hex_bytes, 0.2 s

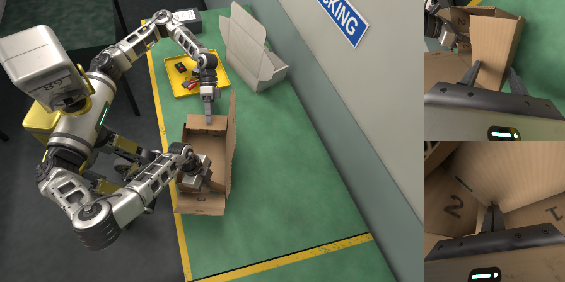R -5 855 317, 40 90 -15, 36 0 93, 2. L -3 792 559, 5 66 -75, 14 74 66, 60. Base. Camera 881, 0 86 50, 100 -1 0

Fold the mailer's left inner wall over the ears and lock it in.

800800800800800800FFF7EB7278A265F80580874C800800800
